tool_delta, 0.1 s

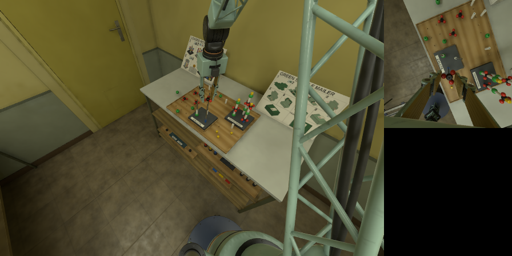R 90 532 623, 0 100 2, 96 0 27, 45. Base. Camera 784, 0 80 60, 100 0 0

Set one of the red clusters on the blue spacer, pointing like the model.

R496499513501498500497 B500500500
